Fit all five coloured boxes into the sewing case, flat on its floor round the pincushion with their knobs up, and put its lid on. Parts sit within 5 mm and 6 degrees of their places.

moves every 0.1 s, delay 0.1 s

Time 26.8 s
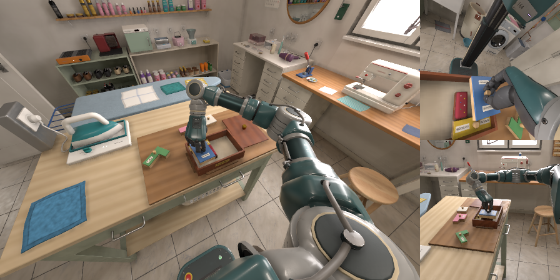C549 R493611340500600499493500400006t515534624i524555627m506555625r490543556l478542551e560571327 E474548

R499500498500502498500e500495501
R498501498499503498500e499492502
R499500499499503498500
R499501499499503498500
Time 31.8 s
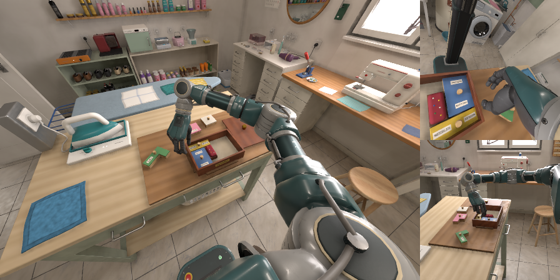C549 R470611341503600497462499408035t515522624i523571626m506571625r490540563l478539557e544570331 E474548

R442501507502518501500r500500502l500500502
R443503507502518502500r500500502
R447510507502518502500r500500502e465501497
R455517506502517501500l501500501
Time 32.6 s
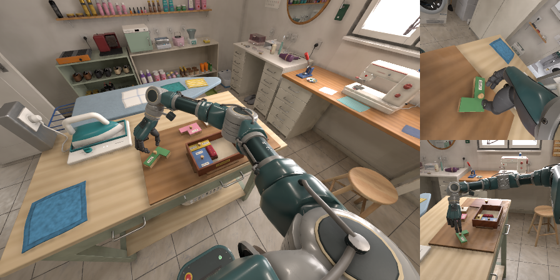C549 R437620346500600500429500430034t515522624i523571626m507572625r490540566l479539560e524573329 E474548

hold
hold
hold
R500508499t500502500i500496499m500498500
R501516500t500504500i500494499m500496500
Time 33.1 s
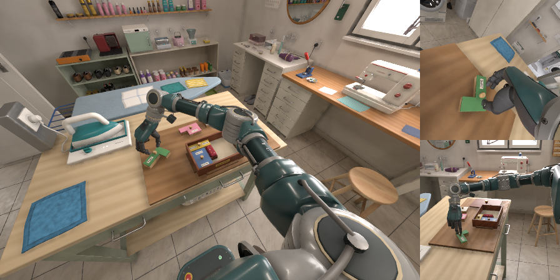C549 R437621346500600500429500430034t515522624i523571626m507571625r490540566l479539560e524574329 E474548

R501517499500501499500t500504500i500495500m500496500
R500512499t500504500i500497500m500496500
Rt500504500i500496500m500496500
R499502498t500504500i500496500m500496500
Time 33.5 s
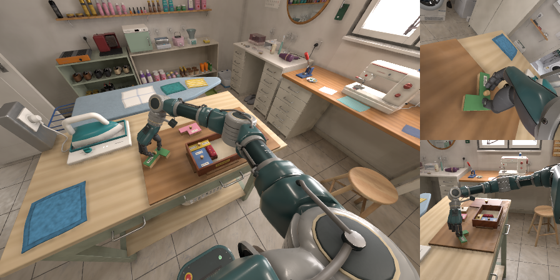C549 R437627346501600500428500431023t515527624i523565625m507566625r490540566l479539560e524577328 E474548

Rt500504500i500496500m500496500
Rt500504500i500496500m500496500
Rt500504500i500496500m500495500
Rt500504500i500496500m500495500
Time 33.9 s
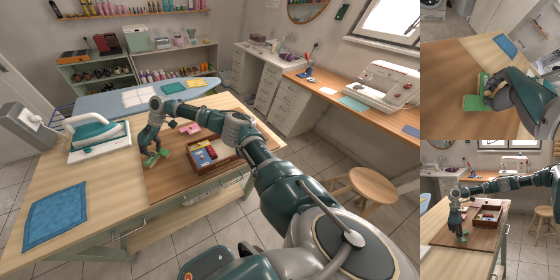C549 R437627346501600500428500431015t515531624i523560625m507562625r490540566l479539560e524577328 E474548

Rt500504500i500495500m500495500
Rt500499500i500501500m500495500
Rt500502499i500499499m500499499
Rt501508498i499497499m499498499r500500499l500500499
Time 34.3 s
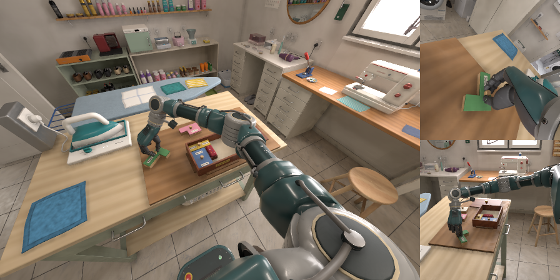C549 R437627346501600500428500431010t515532625i524558626m507557626r490540566l479539560e524577328 E474548

R500497499m499499499r500500497l500500497
R500488499t501508498i499496499m500498499
R500476498i499494498r500500497l501500497
R500463498t500507498m500497499r500500497e502481505
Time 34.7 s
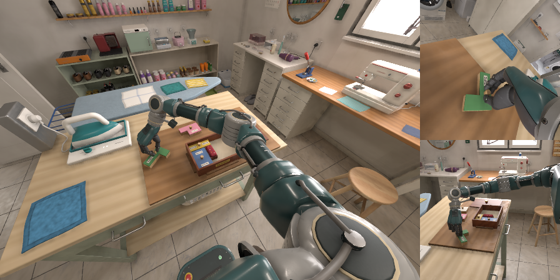C549 R437624346501600500428500431007t515535624i524559626m506557625r490540563l479539557e524575329 E474548

R502457499500502500500l501501498e505477506
R515464500500515500500t500508498r500500497l500501498
R530477499500529500500t501509497i499494498m500497498l500500498
R543490499500537500500t501510497i499493498m500496498r500501497l500500498
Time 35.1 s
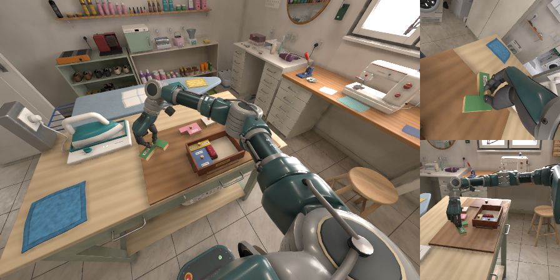C549 R442609347501600500419501441007t515535624i524558626m506556625r490540560l479540554e537568332 E474548

R547496498500539500500l500501498
R546500497500539500500i498493497r500501498
R545499497499538500500r500501498l500501499
R545499497499538500500e555488482
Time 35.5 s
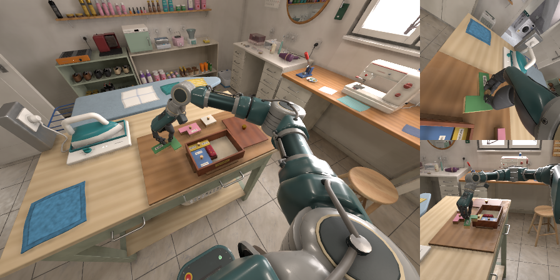C549 R458608346500600501401500486006t515535624i524558626m506556625r490541558l479541552e558567329 E474548

R546500498499539500500
R546499498500539500500t502510497m500497499r499502499l500501499
R546499498500538499500
R546499499499538499500
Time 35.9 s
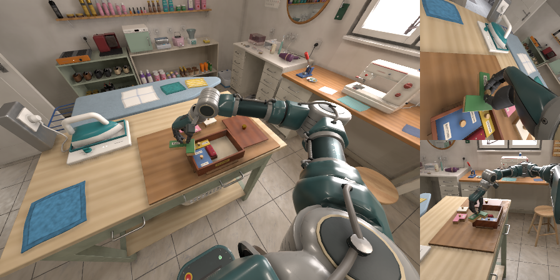C549 R479608346500600500412500547006t515535624i524558625m506556625r490542556l478542551e584562318 E474548

R546499499499539499500
R546500499500539499500
R545500499500539499500
R543502499500537499500
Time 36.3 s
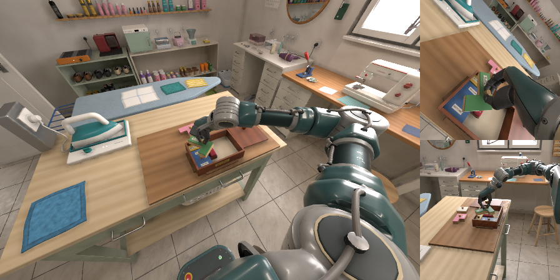C548 R496608346500600500443500582006t515535624i524558625m506556625r490543556l478542551e592561312 E474548

R539504499500534499500
R527508499499526499500
R513510499499517499500
R503508499500508499500
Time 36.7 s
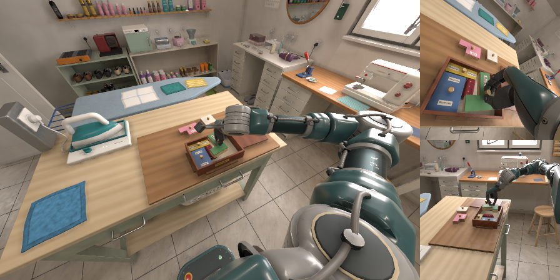C548 R513610346499600500490500599006t515535624i524558625m506556625r490543556l478542551e597561307 E474548

hold
R500500498500500499500
hold
hold
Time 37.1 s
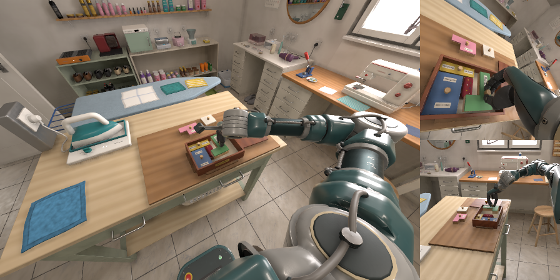C548 R513612346500600500494500600006t515535624i524558625m506556625r490543556l478542551e597561307 E474548

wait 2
R499500498500501501500
R500501498500502503500
R501502498501502504500
R501502498501502503500
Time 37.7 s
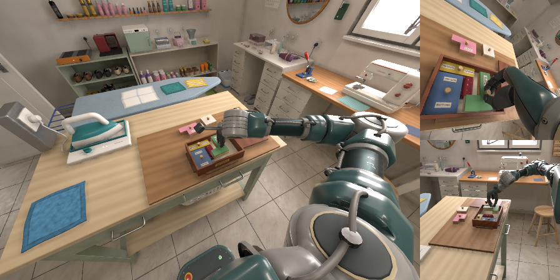C548 R513612346497600500496500600006t515535624i524558625m506556625r490543556l478542551e598561306 E474548

R501503498
R500504499500501501500
R500505499
R499505498
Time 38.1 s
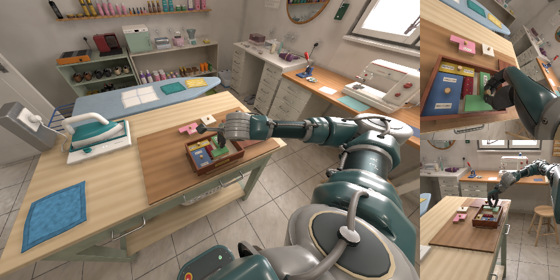C548 R514614346495600500498500600006t515535624i524558625m506556625r490543556l478542551e599562306 E474548

R499504497
R500504496
R500504496
R500504497
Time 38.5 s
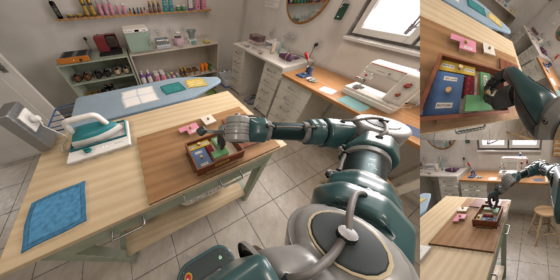C548 R514616345495600500498500600006t515535624i524558625m506556625r490543556l478542551e599562305 E474548

R500504497
R501505498
R500505498
R500505498
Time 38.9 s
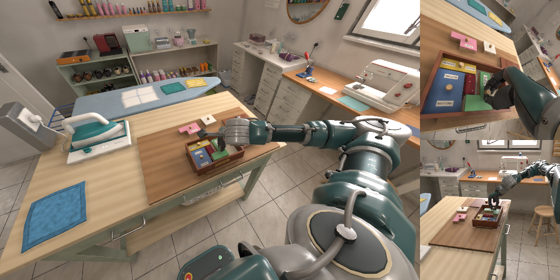C548 R514618345495600500498500600007t515535624i524558625m506556625r490543556l478542551e599563305 E474548

R499505498e500497500
R500505498
R499504498
R499505498
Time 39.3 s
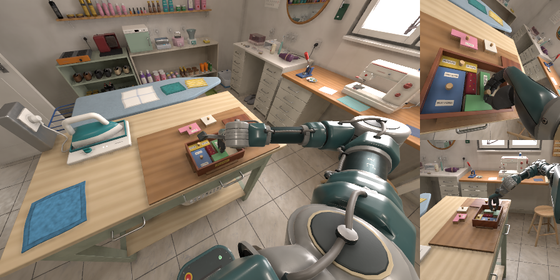C548 R514621345495600500498499600006t515536624i524558625m506556625r490543556l478542551e599563305 E474548

R499505498t500509497i499492497
R499505498
R498504498
R498504498
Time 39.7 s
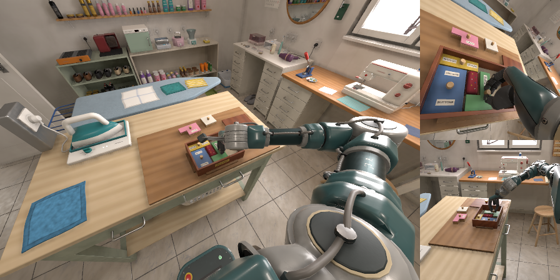C548 R514623345495600500498500600006t515536624i524558625m506556625r490543556l478542551e598564306 E474548

R499505498
R499505498
R499505498
R499505498
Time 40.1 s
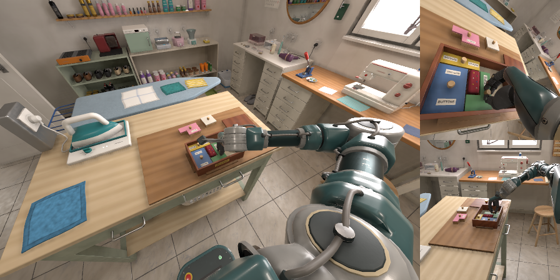C548 R513625345495600500498499600006t515536624i524558625m506556625r490543556l478542551e598564306 E474548

hold
R499499499
R499499498
hold
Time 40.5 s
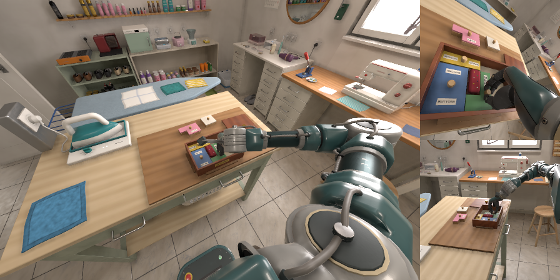C548 R513626345495600500498500600006t515536624i524558625m506556625r490543556l478542551e598565306 E474548

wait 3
R499500498t501508498i498493498m500498499
Rt501504499i499497499m500499500
Rt500499500i500500499m500501500
R499498498i500501500
R499495498t500498500i500501500m500502500
R499490499t500498500i500502500m500502500
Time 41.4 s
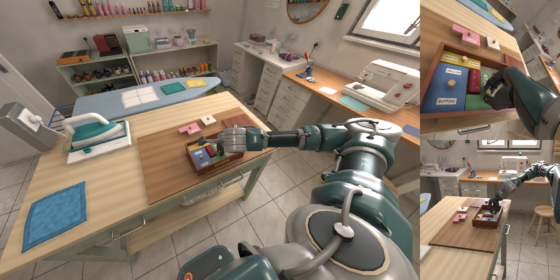C549 R513625345495600500498500600010t515534624i525560625m506558625r490543556l478542551e598564306 E474548

R499480499t500496500i500503500m500504500
R497471501t500491500i500509500m500512500r500498504l500498504
R487468513500499499500t500490500i499510500m500512500r500499504l500499503
R474474527500497499500i499507500m500508500r500498507l501498506
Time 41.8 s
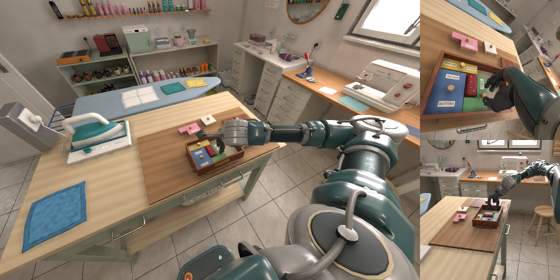C548 R511615347495600500497499600028t515526624i524568625m506569625r490541559l478541553e596563308 E474548

R464485538500497498500r500500504l500500503
R460495543500497498500r500500503l500500503e461506530
R458500544501497499500r500500502l500500502e458505528
R458501544501497499500r500500502e457504525
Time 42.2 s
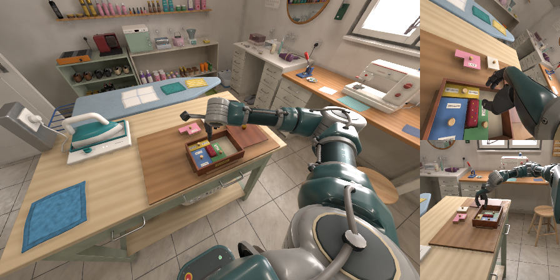C549 R496611364497600500492500600034t514522624i524571625m506571625r490541563l478540557e580565320 E474548

R458501544501497499500r500500502
R459502544501497499500l501500501
R462509541501497499500r500499501
R467516535501497499500l501499501
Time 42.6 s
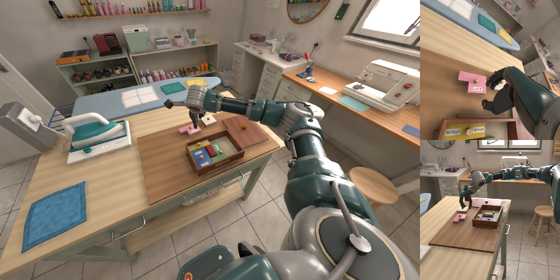C549 R481612380499600499489501599034t514522624i524571625m506571625r490541565l478540559e566566327 E474548

R479520521
R492520508e489507501
R500513501502500500500
hold
